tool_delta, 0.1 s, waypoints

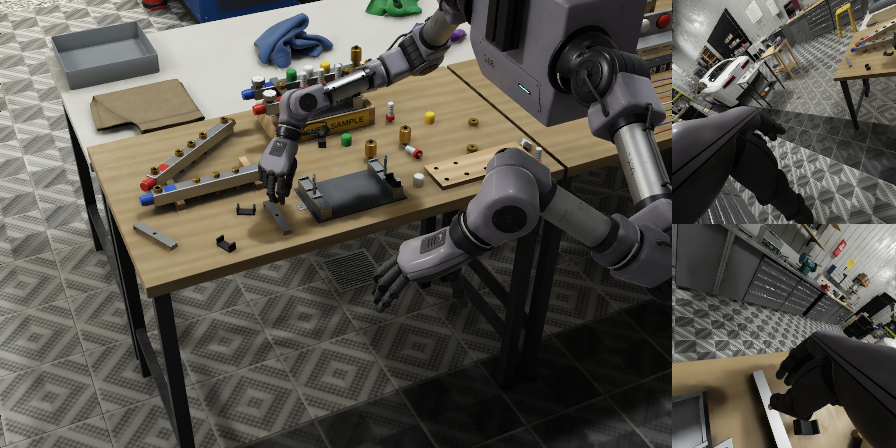R -136 1256 1733, -3 100 -7, -41 -8 -91, 20, tips 15 29 125, 22 65 125, 5 64 125, -11 40 66, -27 38 59. L 122 877 958, 0 100 0, 98 0 -19, 96, tips 15 12 123, 26 -105 124, 5 -106 125, -16 -106 122, -40 -102 103. Base. Camera 1335, 0 61 79, 100 1 0

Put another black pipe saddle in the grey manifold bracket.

R484502504500497517500t500500500i500500500m500500500r500501499l500500500 L500500500t500500500 B500500500
